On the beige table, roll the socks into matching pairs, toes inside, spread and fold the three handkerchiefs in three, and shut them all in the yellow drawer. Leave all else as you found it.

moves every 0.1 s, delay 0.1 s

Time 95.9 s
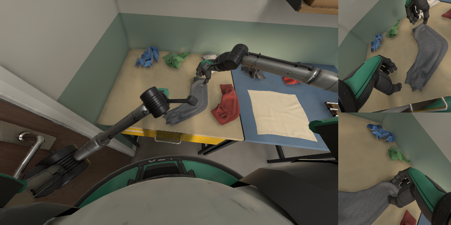C562 R547610361500600500464500593042t515518624i521575625m504576625r487576621l472578610e616545280 L496608316503600499503499400042t515481624i521425625m504424625r487424622l473422609e426593253 E492557

L477494507500501494500e510514466
L467497507501500495500e511513460
L457502505501498497500e512511456
L448507501501497500500e512509453
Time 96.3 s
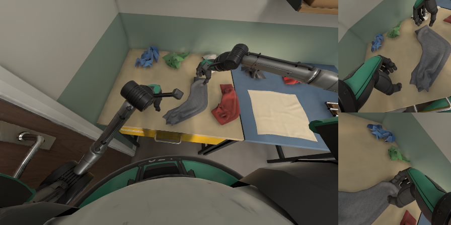C562 R547610361500600500464500593042t515518624i521575625m504576625r487576621l472578610e616545280 L488606318511599499501499400042t515481624i521425625m504424625r487424622l473422609e430598240 E492557

L442511496501496503500e511505453
R500500500 L439514491501496506500e510502455
L442515488500496507500e509500460
L449513486500496508500e508498467
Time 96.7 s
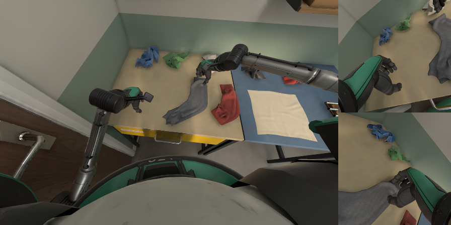C562 R547610361500600500464500593042t515518624i521575625m504576625r487576621l472578610e616545280 L466610317509600501505500400042t515481624i521425625m504424625r487424622l473422609e434600222 E492557

L460511487499497507500e506497475
L474507490499498505500e504498484
L488503495
hold
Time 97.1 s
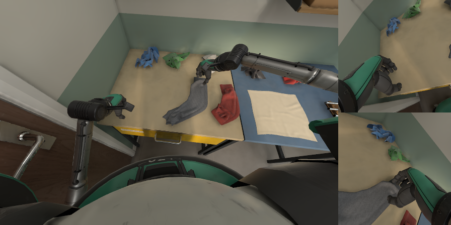C562 R547610361500600500464500593042t515518624i521575625m504576625r487576621l472578610e616545280 L449614312501600500509500400042t515481624i521425625m504424625r487424622l473422609e437600211 E492557

hold
hold
R495499493500494500500
R490500485500487500500
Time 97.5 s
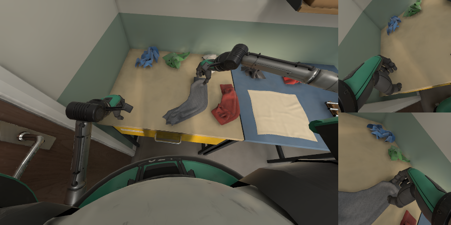C562 R547610361500600500464500593042t515518624i521575625m504576625r487576621l472578610e616545280 L448614311500600500509500400042t515481624i521425625m504424625r487424622l473422609e437599210 E492557

R487500481500483500500
R487500481500483500500t500499500i500501500l500501500
R487500482500484500500
R487500482500484501500
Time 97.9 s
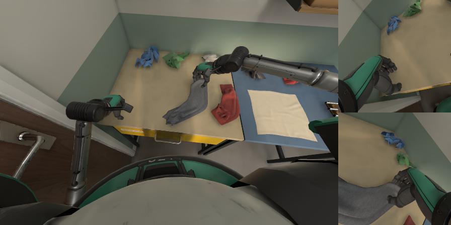C562 R542610354501600500446500584042t515518624i521575625m504576625r487576621l472578610e617544278 L448614311500600500509500400042t515481624i521425625m504424625r487424622l473422609e437599211 E492557

R486501481500483501500
R486501481500483500500r500501500
R486501482500483500500
R487500483499484500500
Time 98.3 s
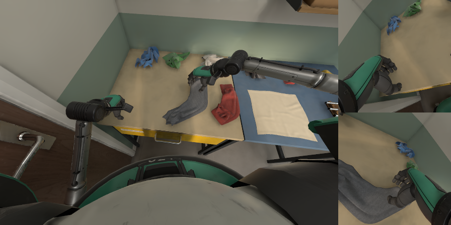C562 R537611347500600501428500569043t515518624i521576625m504576625r487576621l472579610e618544277 L448614311500600500509500400042t515481624i521425625m504424625r487424622l473422609e437599211 E492557

R487500482499484500500
R486501482500483500500m500501500
R485501482500483501500
R485502482499483501500
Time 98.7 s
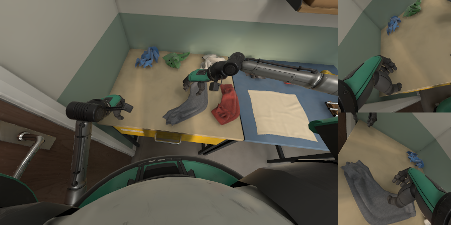C562 R531611340501600501414500550044t515518624i521576625m504576625r487577621l472579610e617544278 L448614311500600500509500400042t515481624i521425625m504424625r487424622l473422609e437599211 E492557

R485503481499483500500
R485504480500483500500
R483506479500483500500
R481508478500483500500e492505509
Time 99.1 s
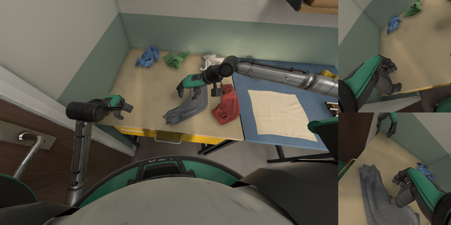C562 R525612332500600500404500528044t515518624i521576625m504577625r487577621l472579610e615546280 L448614311500600500509500400042t515481624i521425625m504424625r487424622l473422609e437599211 E492557

R480510477500482500500e490506511
R481511478500482500500
R482512479500482500500
R483513480500483500500
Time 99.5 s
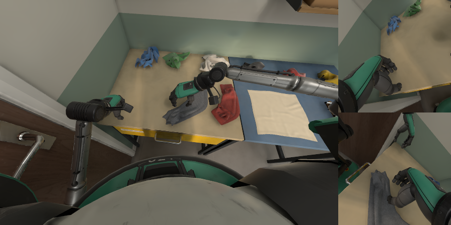C562 R517616323500600500400500503044t515518624i521576625m504577625r487577621l472579610e612549284 L448614311500600500509500400042t515481624i521425625m504424625r487424622l473422609e437599211 E492557

R485513482500483500500
R487513485499483500500
R490511489499482501500
R493510493500483501500
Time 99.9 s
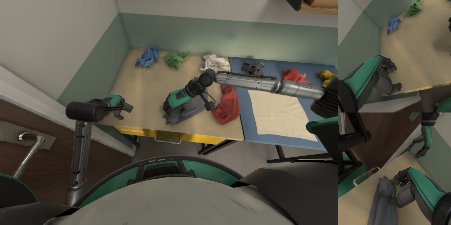C562 R511622315500600500402500479044t515518624i521576625m504577625r487577621l472579610e606553288 L448614311500600500509500400042t515481624i521425625m504424625r487424622l473422609e437599211 E492557

R497509497500490500500
R500509499500496500500
R500508500
R500507500
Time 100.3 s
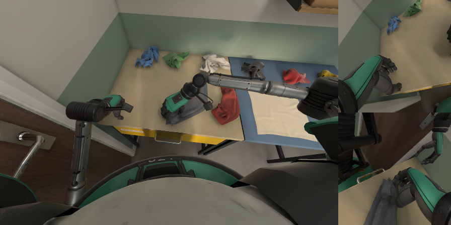C562 R509626314500600500407500463044t515518624i521576625m504577625r487577621l472579610e603556290 L448614311500600500509500400042t515481624i521425625m504424625r487424622l473422609e437599211 E492557

R500504500
hold
R500500500
hold
R501500500
R504501502
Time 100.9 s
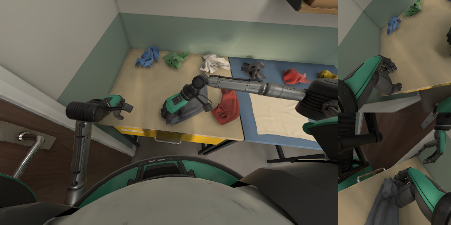C562 R509628314500600500407500463044t515518624i521576625m504577625r487577621l472579610e602557290 L448614311500600500509500400042t515481624i521425625m504424625r487424622l473422609e437599211 E492557

R508502504
R508502504
R506503502
R503504501
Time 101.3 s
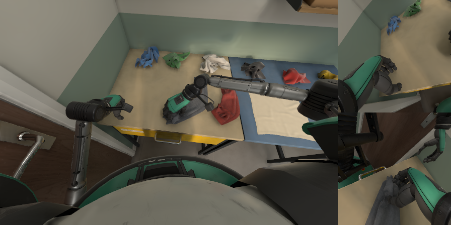C562 R511628315500600500407499463044t515518624i521576625m504577625r487577621l472579610e603557289 L448614311500600500509500400042t515481624i521425625m504424625r487424622l473422609e437599211 E492557

R501505501
R500506500
R500506500
Ri500501500
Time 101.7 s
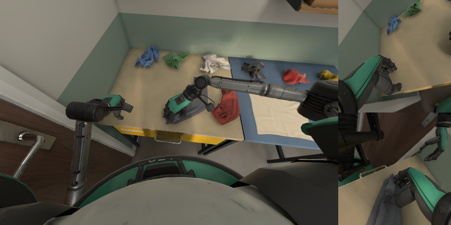C562 R512630315500600500407499463044t515518624i521576625m504577625r487577621l472579610e603557288 L448614311500600500509500400042t515481624i521425625m504424625r487424622l473422609e437599211 E492557

Rt500499501
R500504500
hold
hold
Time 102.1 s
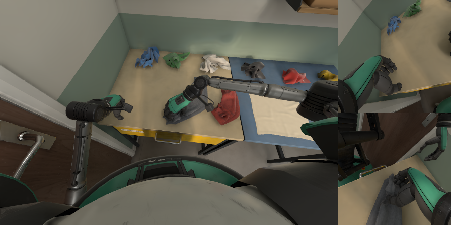C562 R512630315500600500407500463044t516517624i521576625m504577625r487577621l472579610e603557289 L448614312500600500509500400042t515481624i521425625m504424625r487424622l473422609e437599211 E492557

R501504500500500500500t499500500i500499500m500500501r500499500
Rt499504499i500498500m500499500r500495500l500495500
Rt500511498i500494499m500497499r500494500
Rt501518497i500491499m500496499l500495500
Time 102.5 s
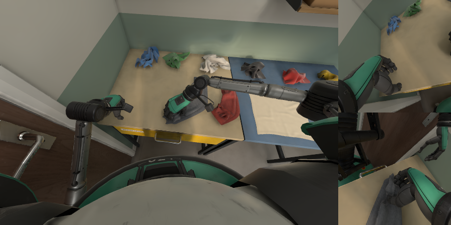C562 R512630315500600501407500463042t516518624i521575625m504576625r487574621l472576610e603557289 L448614312500600500509500400042t515481624i521425625m504424625r487424622l473422609e437599211 E492557

Rt501517497i500491499m500496500
Rt501518495i500490498m500494499r500497500l500497500
Rt501510498m500495500r500495500l500495500
R501503499t500501501i500497500r500495500l500495500
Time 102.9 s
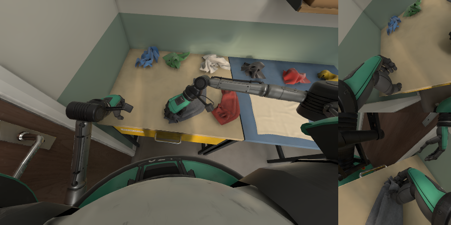C562 R512631315500600500407500463014t516538620i521565624m504570624r487570621l472572610e603557289 L448614311500600500509500400042t515481624i521425625m504424625r487424622l473422609e437599211 E492557

Rt499495503i500501501m500499501r500496500l500496500
Rt499494502
Rt499493502i500503501r501500500l500500499
Rt499489502i500505501m500502501r500504500l500504500
Rt499488502i500506501r500505500l500505500
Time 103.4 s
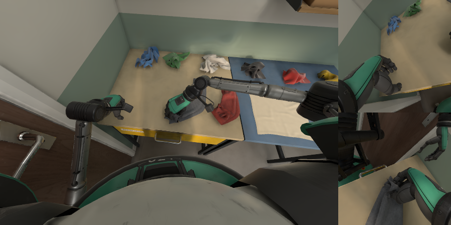C562 R512631315499600500407500464016t516535622i521564624m504568624r488566622l472567609e603558289 L448614312500600500509500400042t515481624i521425625m504424625r487424622l473422609e437599211 E492557

Rt500488502i500506501l500504500
Rt500489502i500505501m500502501
Rt500495502i500503501r500498500l500498500
Rt500503500i500499500m500500501r500495500l500495500
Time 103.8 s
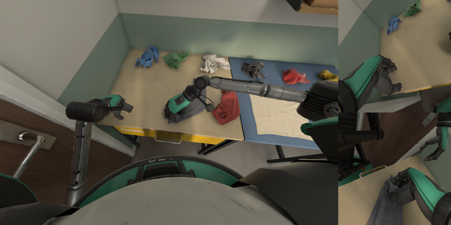C562 R512631315500600500407500464027t515527623i521569625m504569625r487570622l472572609e603557289 L448614312500600500509500400042t515481624i521425625m504424625r487424622l473422609e437600211 E492557

Rt501511498i500495499m500498500
Rt501515496i500492498m500496499
Rt502518495i500490498m500495499r500498500
Rt502516494i500491498m500495499r500498500l500498500
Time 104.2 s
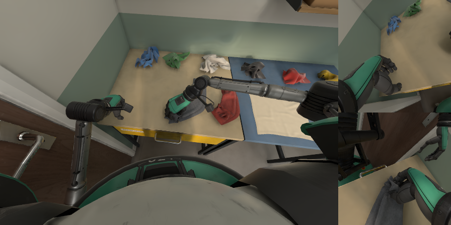C562 R512631315500600500407500463012t516538621i521564624m504567624r487565622l472567609e603557289 L448614312500600500509500400042t515481624i521425625m504424625r487424622l473422609e437599211 E492557

Rt501510497r500497500l500497500
Rt501509497i500493498m500496499r500497500l500497500
Rt501508498l500497500 L500500500
Rt501513494i499490497m501494499r500498500
Rt501514494i499489497r500498500l500498500
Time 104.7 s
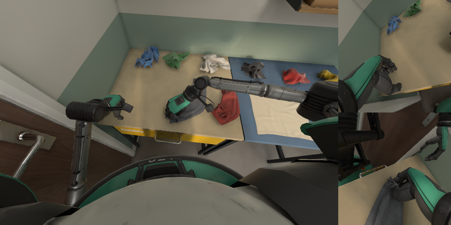C562 R512631315499600500407500464003t517544620i521561624m504563623r487562622l472563609e603558288 L448614311500600500509500400042t515481624i521425625m504424625r487424622l473422609e437599211 E492557

Rt502516493i499488497m500494499r500498500
Rt502516492i500487496r500498500l500498500
Rt502517491i500486495m500494498r500498500
Rt502518491m501494498r500498500l501498500
Ri499486495
Rm500494498
Rm500493498r500499500l500499500
hold
Ri499485495r500499500
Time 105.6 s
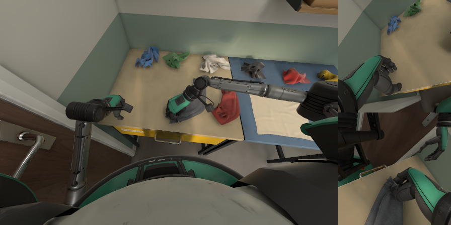C562 R512631315499600500407499463001t517544621i521561625m504560624r487557622l473559609e603558289 L448614311500600500509500400042t515481624i521425625m504424625r487424622l473422609e437599211 E492557

Rt502519491
Rr500499500
R501503500m500493498l500499500
Ri499485495r500498500
R501501500
R500496501t502520490i499484494e500495503
R498491501l500499500
R497487501t502521490m501493497
R496485501
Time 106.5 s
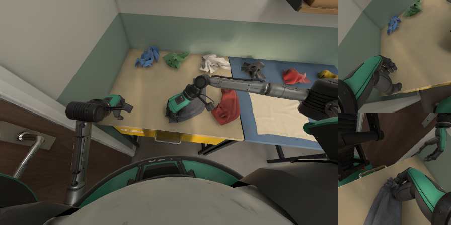C562 R512629315500600500407500463001t516544621i521560625m504559625r487556622l473558609e603556289 L448614311500600500509500400042t515481624i521425625m504424625r487424622l473422609e437599210 E492557

R497484502r500499500
R496484501i499483494
R497485501
R496486501m500492497
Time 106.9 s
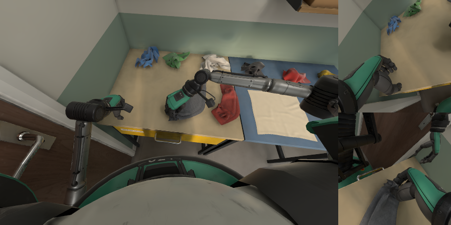C562 R510623316500600500407500464001t517544621i521561625m505559625r487555622l473557609e603554290 L448614311500600500509500400042t515481624i521425625m504424625r487424622l473422609e437599211 E492557

R497485502t502522489l500499500
R497486501r500499500
hold
Ri500482493
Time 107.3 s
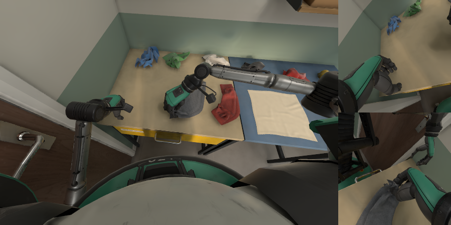C562 R509617316500600500407500463001t516544622i520560625m504559625r487555622l472556609e603553291 L448614311500600500509500400042t515481624i521425625m504424625r487424622l473422609e437599210 E492557

R500500500
hold
hold
Rm500492497
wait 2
Rt502523489l500499500
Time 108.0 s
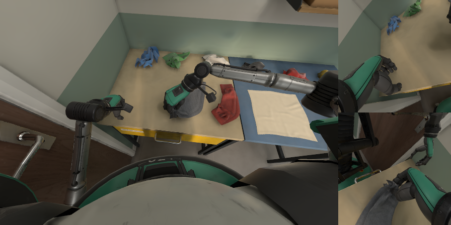C562 R509616316500600500407500464000t517544622i521560626m504559625r487554622l472555609e603553291 L448614311500600500509500400042t515481624i521425625m504424625r487424622l473422609e437599210 E492557

Rr500499500
hold
Rm501492496
R496495502m501491496
R489485507499501502500
R483477511499501503500
R481474512499501504500
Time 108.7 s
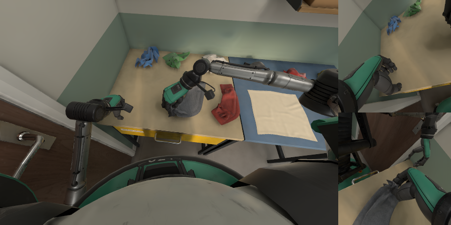C562 R506613318498600499407498464000t517544622i521560626m504559625r487553622l472555609e602552292 L448614311500600500509500400042t515481624i521425625m504424625r487424622l473422609e437599211 E492557

R480474511498501504500
R480474512498502504500e488494511
R480474511499502504500e487493512
R480473511499501504500
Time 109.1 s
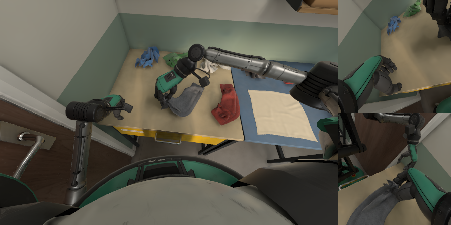C562 R498602323493600497406492466000t517544622i521560626m504559625r487553622l472555609e597551296 L448614311500600500509500400042t515481624i521425625m504424625r487424622l473422609e437600211 E492557

R481473511499501504500
R480472512499501504500
R480472511499502504500
R480472511498502504500
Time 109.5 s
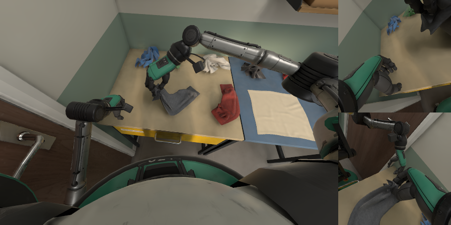C562 R490591327487599496406487468000t517544622i521560626m504559625r487553622l472555609e592549301 L448614311500600500509500400042t515481624i521425625m504424625r487424622l473422609e437599210 E492557

R480472511499502504500
R479471510499501505500e484491510
R479471510499502505500
R480470511499502505500
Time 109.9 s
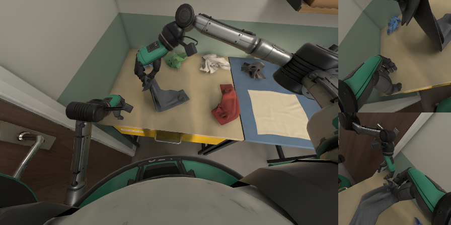C562 R481580332481598494407480470000t517545622i521561626m504559625r487553622l472555609e585547305 L448614311500600500509500400042t515481624i521425625m504424625r487424622l473422609e437600210 E492557

R480471511499502504500
R479470510499502504500
R479469510499503505500
R479469511499503505500
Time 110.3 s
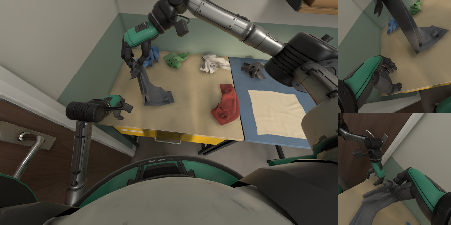C562 R472567336475597493407474473000t517545622i521561626m504559625r487553622l472555609e578543308 L448614311500600500509500400042t515481624i521425625m504424625r487424622l473422609e437599210 E492557

R479469511499502505500
R479469510499502505500e481486507
R479469510499502505500
R479468511500503504500
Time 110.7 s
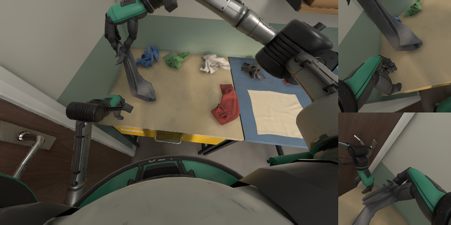C562 R463555340468595492408467477000t517545622i521561626m504559625r487553622l472555609e570539311 L448614311500600500509500400042t515481624i521425625m504424625r487424622l473422609e437599210 E492557

R478467510500503504500
R478466510499503505500
R478467510499502505500
R478467510499502505500
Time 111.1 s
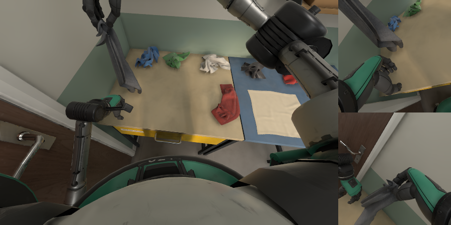C562 R454541344462592492410462480000t517545622i522561626m504559625r487553622l472555609e561533313 L448614311500600500509500400042t515481624i521425625m504424625r487424622l473422609e437599211 E492557

R483474507500502504500
R491486503
hold
R501500500500500500500
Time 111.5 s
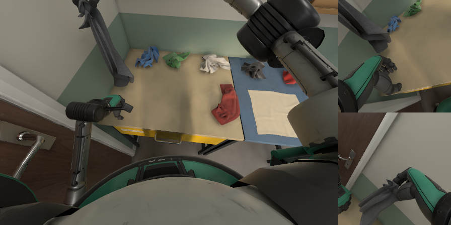C562 R448533347459591492411458482000t517545622i522561626m504559625r487553622l472555609e553529313 L448614311500600500509500400042t515481624i521425625m504424625r487424622l473422609e437599211 E492557

hold
hold
hold
R500499500
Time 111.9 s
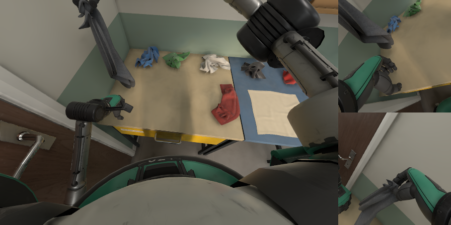C562 R449533347459591492411458482000t517545622i522561626m504559625r487553622l472555609e553529313 L448614311500600500509500400042t515481624i521425625m504424625r487424622l473422609e437599210 E492557

hold
hold
hold
hold
